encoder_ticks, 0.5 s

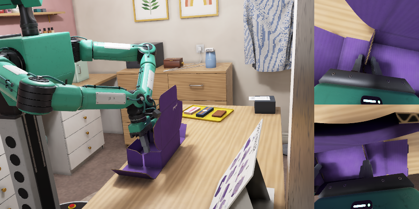R joints 82 30 -103 96 71 -71 71, 611 -124 81, 18 0 -98, -2 -100 0, 0. L joints 82 29 -117 101 41 -58 94, 615 111 20, 50 -1 -87, -2 -100 0, 27. Torso joints 679. Base. Camera 1065 -1133 586, -35 89 -28, 94 34 -8
2984,2393,880,3137,2860,1238,2858,0,2978,2383,715,3198,2511,1386,3120,27,679,0,0,2048

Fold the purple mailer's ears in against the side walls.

2981,2392,878,3136,2860,1240,2858,0,2976,2383,715,3195,2509,1389,3119,0,678,0,0,2048
